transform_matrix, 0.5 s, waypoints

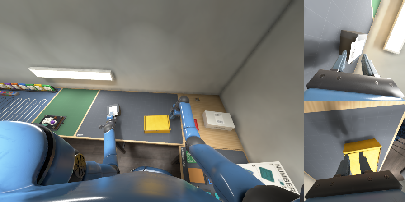R 590 -87 132, -5 25 -97, -98 -20 0, 30. L 530 456 94, 79 36 -50, 45 21 87, 46. Base. Camera 105 13 925, 62 10 -78, 16 -99 0
right matrix: 0.198 -0.979 -0.050 0.590 -0.946 -0.204 0.252 -0.087 -0.257 -0.002 -0.967 0.132; gripper: 0.030
left matrix: -0.413 0.451 0.791 0.530 0.911 0.208 0.357 0.456 -0.004 0.868 -0.497 0.094; gripper: 0.046
base: 0.000 0.000 0.000

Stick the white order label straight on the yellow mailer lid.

right matrix: 0.198 -0.979 -0.050 0.590 -0.946 -0.204 0.252 -0.087 -0.257 -0.002 -0.966 0.132
left matrix: -0.414 0.452 0.791 0.541 0.910 0.209 0.357 0.461 -0.004 0.867 -0.498 0.093
